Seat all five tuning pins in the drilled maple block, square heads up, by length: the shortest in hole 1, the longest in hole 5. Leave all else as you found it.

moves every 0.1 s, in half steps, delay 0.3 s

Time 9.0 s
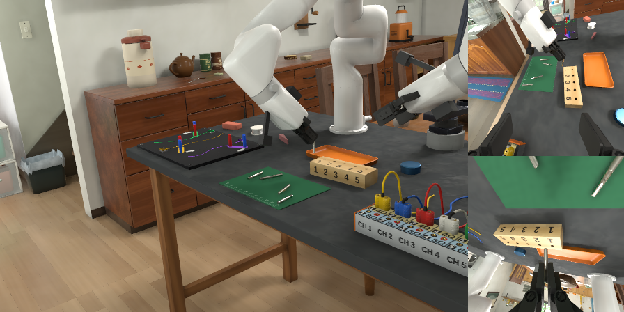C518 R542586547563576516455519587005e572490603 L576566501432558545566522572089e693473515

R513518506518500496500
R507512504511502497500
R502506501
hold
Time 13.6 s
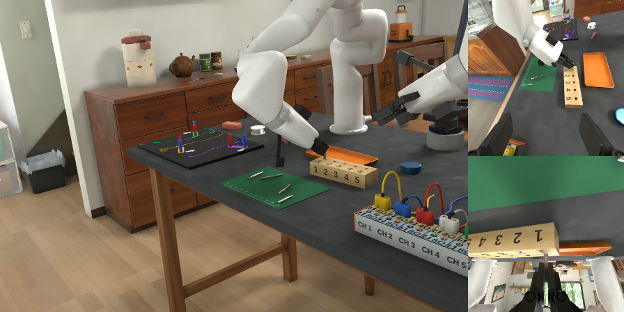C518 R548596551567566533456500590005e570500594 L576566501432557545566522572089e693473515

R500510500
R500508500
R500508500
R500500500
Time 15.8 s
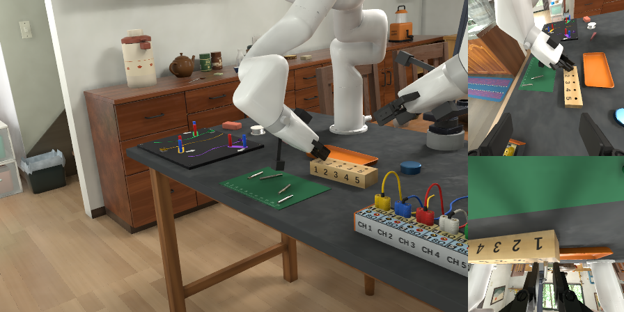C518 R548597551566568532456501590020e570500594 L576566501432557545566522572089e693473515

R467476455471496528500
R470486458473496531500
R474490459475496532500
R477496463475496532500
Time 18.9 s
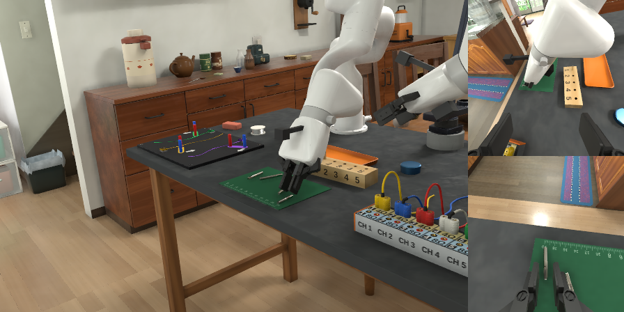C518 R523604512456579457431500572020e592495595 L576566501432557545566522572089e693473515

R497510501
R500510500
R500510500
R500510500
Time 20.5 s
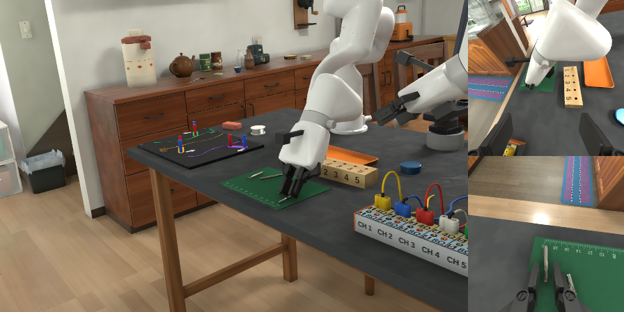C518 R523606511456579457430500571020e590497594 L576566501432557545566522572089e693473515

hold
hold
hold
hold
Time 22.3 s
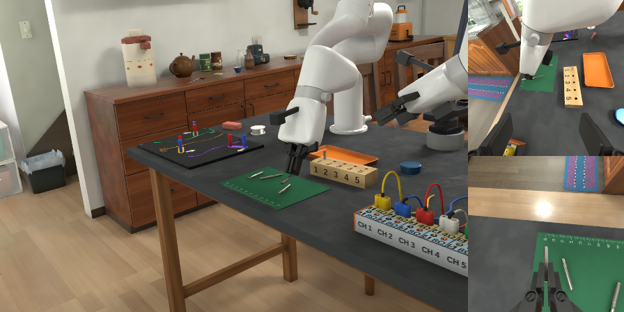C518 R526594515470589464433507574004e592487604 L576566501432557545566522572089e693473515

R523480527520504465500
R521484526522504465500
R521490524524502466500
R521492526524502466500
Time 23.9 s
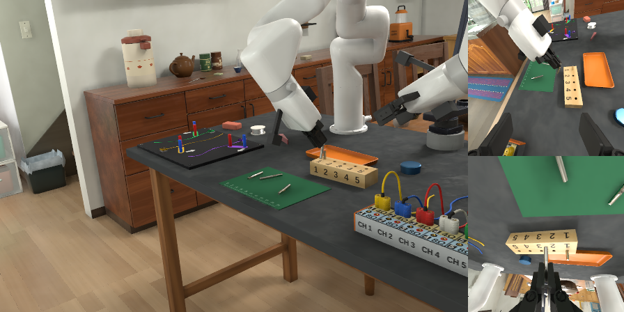C518 R545585537554582521452509587004e576493599 L576566501432558545566522572089e693473515

R520520522521504482500
R515520513515502488500
R508516509509500492500
R503508503504500495500
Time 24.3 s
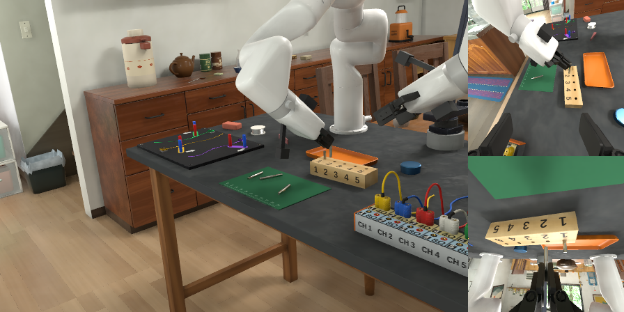C518 R551588543567567532455502589004e570500594 L576566501432557545566522572089e693473515

hold
hold
hold
hold
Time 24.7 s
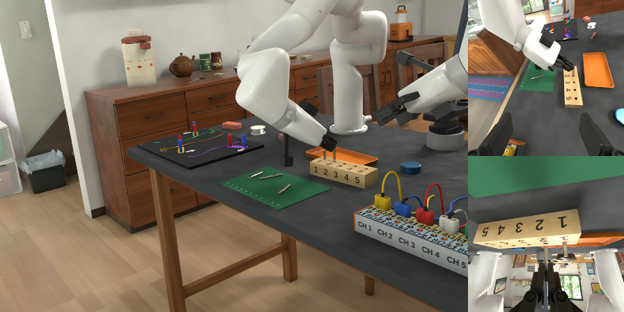C518 R552591545571561536455500589004e568504592 L576566501432557545566522572089e693473515

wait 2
R500502500
R501504498
R501506498
R501508498
R500510500
R500512500
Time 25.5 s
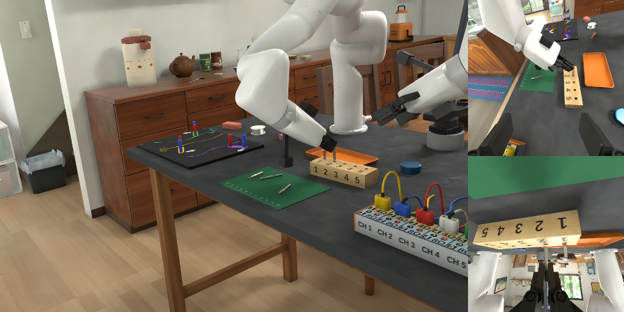C518 R552591544571561536455500589004e568504592 L576566501432557545566522572089e693473515

R500512500499500502500
R500512500
R502512501
R500512500
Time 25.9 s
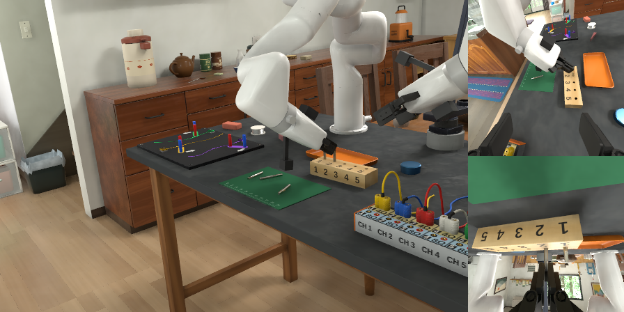C518 R552593544571561536455500589004e568505591 L576566501432557545566522572089e693473515

R500512500
R500512500
R500510500
R500510500
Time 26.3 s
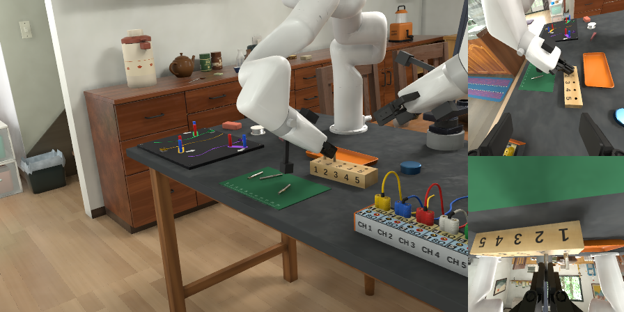C518 R552596544570562536455499589004e568505591 L576566501432557545566522572089e693473515

R500510500
R500510500
hold
R500500500
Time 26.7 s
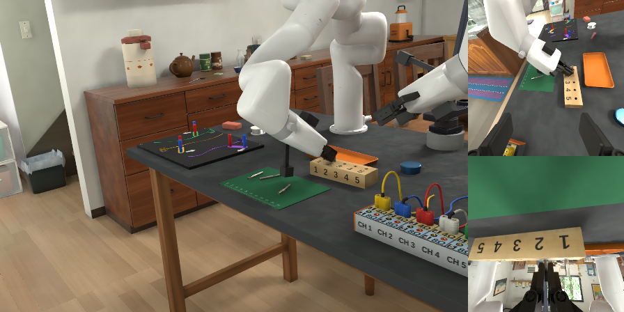C518 R552598544570562536455499589004e568506590 L576566501432557545566522572089e693473515

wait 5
R500500500500500500514
hold
hold
hold
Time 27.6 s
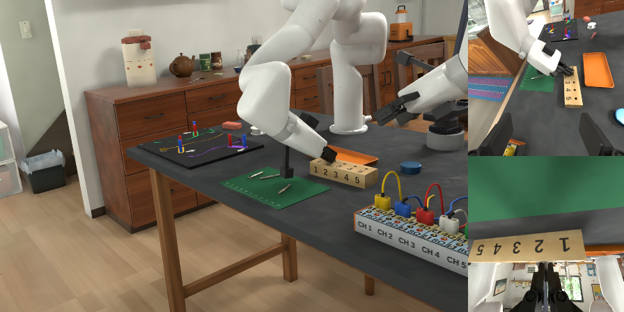C518 R552598544570562536455499589004e568507590 L576566501432557545566522572089e693473515

hold
hold
hold
hold
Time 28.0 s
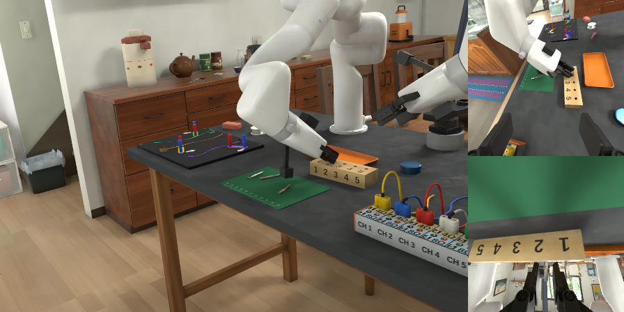C518 R552598544570562536455499589020e568507590 L576566501432557545566522572089e693473515

R496492499505504504500
R488482498512512508500
R471470499524522516500
R458466501534532524500
R446468503546540532500
R441474506551546536500
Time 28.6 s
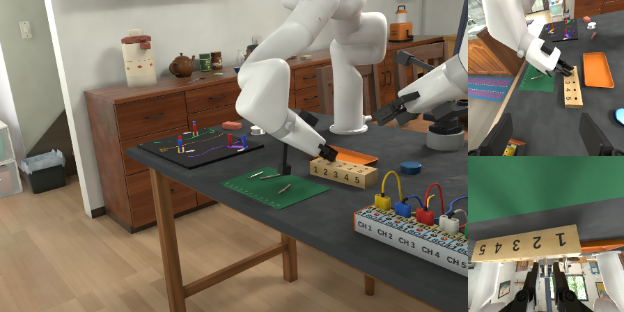C518 R551596544570562535460493591020e568506590 L576566501432557545566522572089e693473515

R438484509552550539500
R436488508552552541500
R441492507550552540500
R444496509549552537500
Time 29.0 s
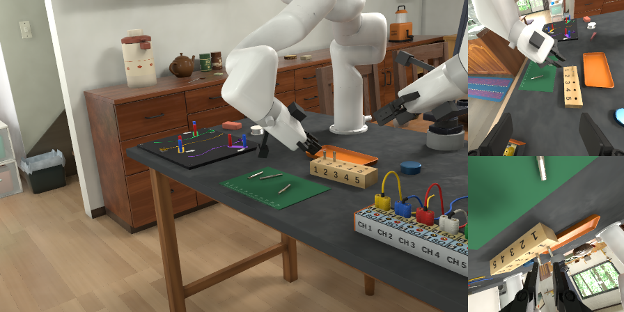C518 R540590545566566536492458590020e566507590 L576566501432557545566522572089e693473515

R444498511548554539500e491528489
R444502509548554539500
R447506506545556541500
R447510507545556541500
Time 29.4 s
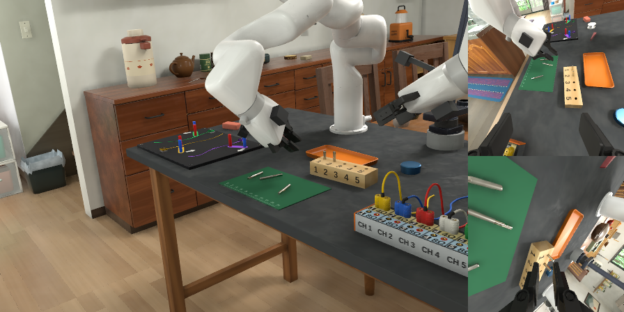C518 R528589547561570537537434566020e564511589 L576566501432557545566522572089e693473515

R447512507544558540500
R452514505542558539500
R453516503541558541500
R455520502541560541500
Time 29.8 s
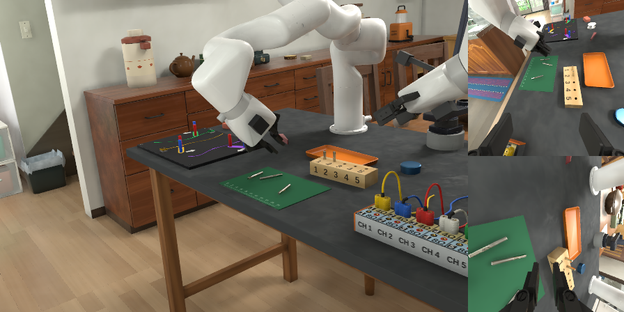C518 R517590548555575538573435522020e561516587 L576566501432557545566522572089e693473515

R460528501539560541500
R461530502535558539500
R469532498530552535500
R473532499528548530500
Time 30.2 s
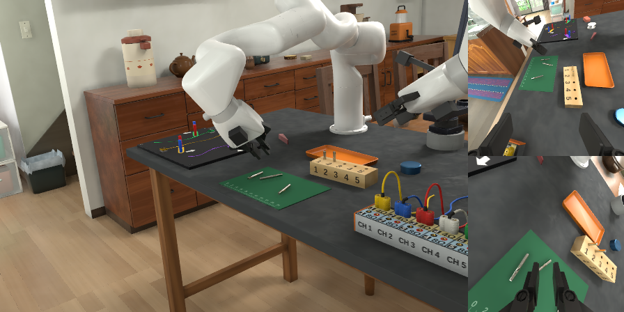C518 R508594549550578538587459472020e558522586 L576566501432557545566522572089e693473515

R481530500521538526500
R488528498516530520500
R497522497510520514500
R498518499508514509500
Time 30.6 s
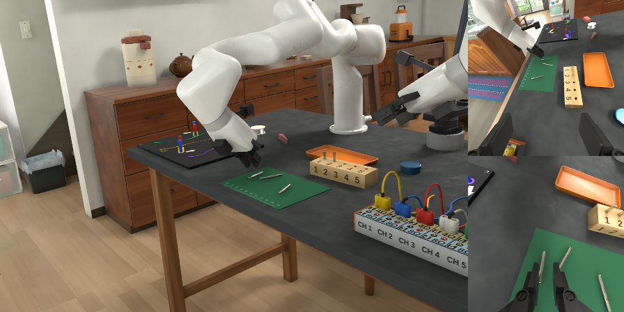C518 R502600549545581539576489436020e555528586 L576566501432557545566522572089e693473515

hold
hold
hold
hold
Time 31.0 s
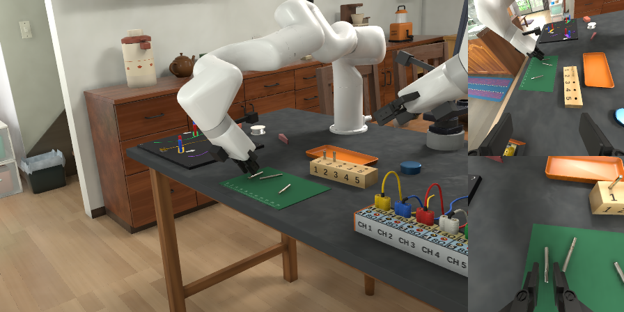C518 R501604549543582539567500426020e556530585 L576566501432557545566522572089e693473515

R500500500
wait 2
R500502500
R499506497500498500500
R499510497
R499510497
R498510499
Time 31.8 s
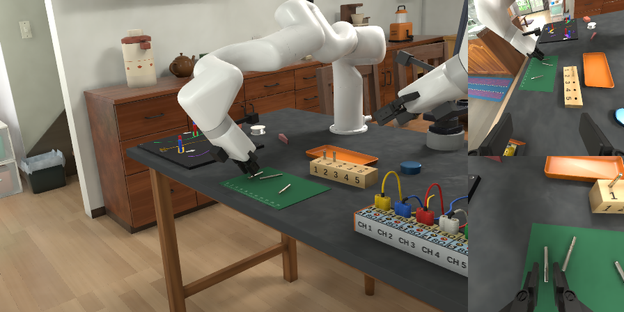C518 R501604549542582539567500426020e556530585 L576566501432557545566522572089e693473515

R500510500
R500510500
R500508500
R500500500
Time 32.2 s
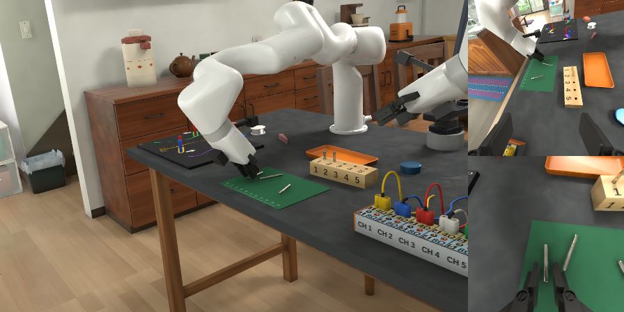C518 R501606548542582539568500427020e555532585 L576566501432557545566522572089e693473515

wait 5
R500500500500500500490
R500500500500500500490
R500500500500500500490
hold
R500500500500500500486
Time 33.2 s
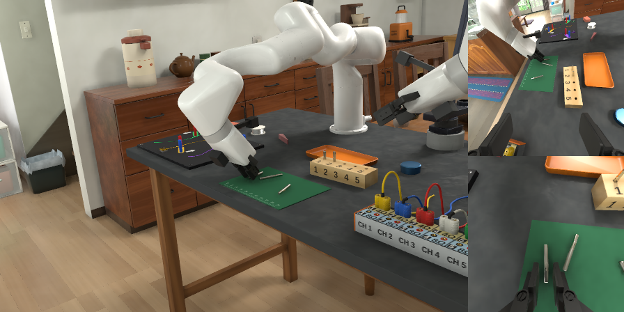C518 R501607548542582539568500427020e555532585 L576566501432557545566522572089e693473515

hold
hold
hold
hold
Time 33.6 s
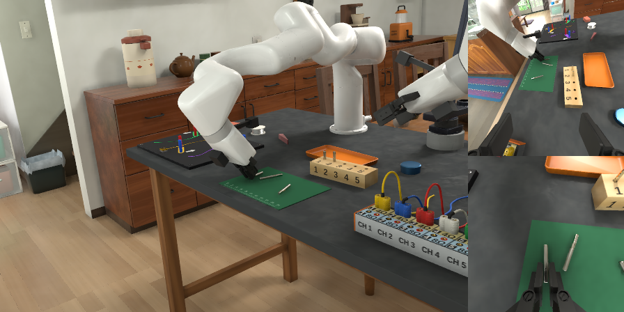C518 R501607548542582539568500427007e555532585 L576566501432557545566522572089e693473515

hold
hold
hold
hold
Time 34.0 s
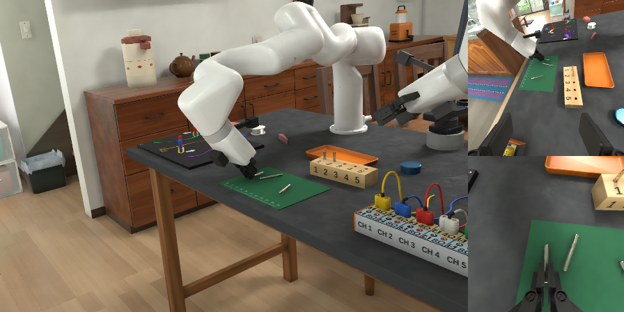C518 R501607548542582539568500427004e555532585 L576566501432557545566522572089e693473515

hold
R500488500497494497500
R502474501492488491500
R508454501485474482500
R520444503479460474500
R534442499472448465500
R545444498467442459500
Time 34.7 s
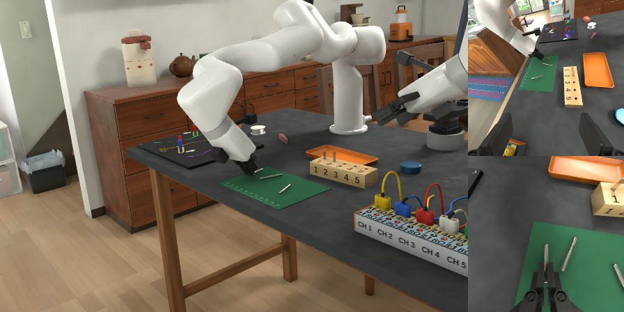C518 R501603548543582539572495431004e555530585 L576566501432557545566522572089e693473515

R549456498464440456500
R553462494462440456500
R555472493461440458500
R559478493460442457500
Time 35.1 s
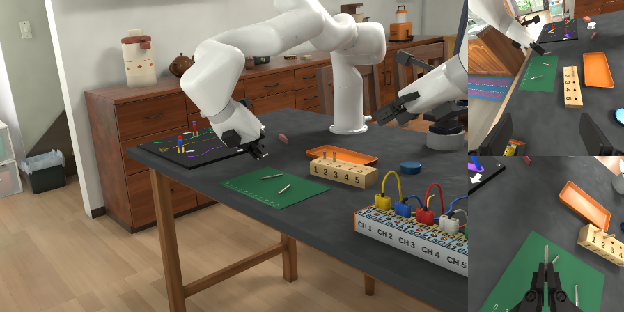C518 R508592549548578539586464464004e557523586 L576566501432557545566522572089e693473515

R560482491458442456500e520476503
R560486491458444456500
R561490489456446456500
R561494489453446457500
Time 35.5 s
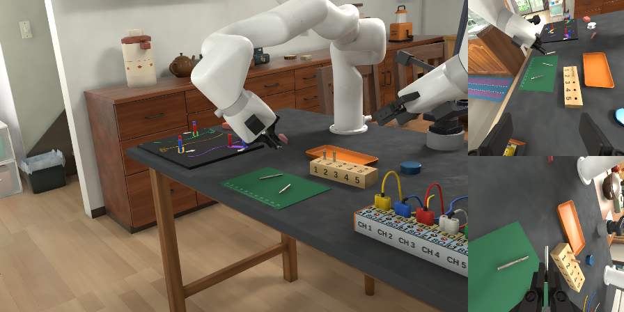C518 R519587547555574539576437513004e560517588 L576566501432557545566522572089e693473515

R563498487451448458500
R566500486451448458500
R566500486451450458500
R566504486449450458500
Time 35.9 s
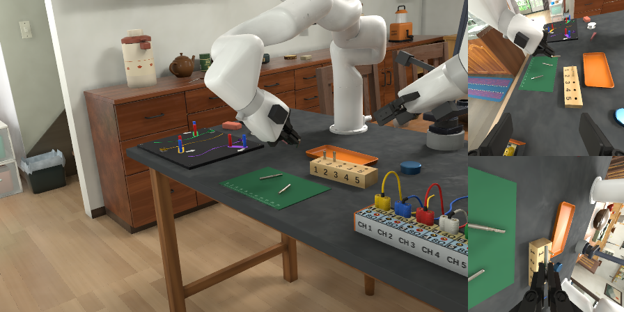C518 R531585545562569538542430558004e563512588 L576566501432557545566522572089e693473515

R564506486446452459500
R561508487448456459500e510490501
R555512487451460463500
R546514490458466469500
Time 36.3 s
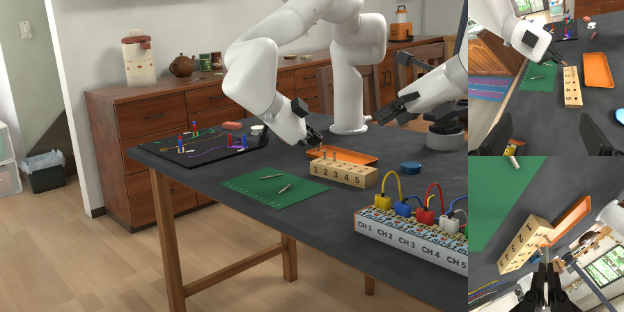C518 R545586542567564538497451587004e565508590 L576566501432557545566522572089e693473515

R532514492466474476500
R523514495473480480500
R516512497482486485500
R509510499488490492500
